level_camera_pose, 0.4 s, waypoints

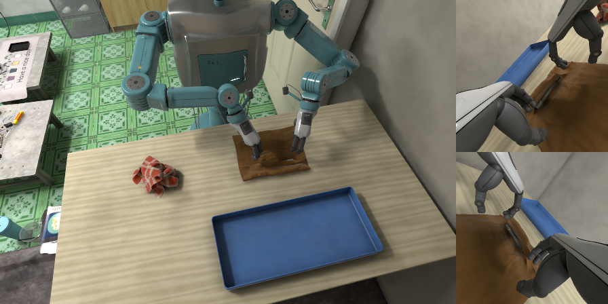R 67 821 545, 5 100 3, 53 0 -85, 46, tips 15 16 124, 21 77 126, 4 77 125. L 228 818 570, -6 100 2, 13 -1 99, 46, tips 15 -16 124, 22 -77 125, 4 -77 125. Base. Camera 877, -2 84 54, 100 2 0
R517705386505600503553500415046t500500500i500500500m500500500 L557705392494600502513499599046t500500500i500500500m500500500 B500500500

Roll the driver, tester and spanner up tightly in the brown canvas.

R522709376508599506559500419046m500499500 L556707379490599503520499598045m500501500
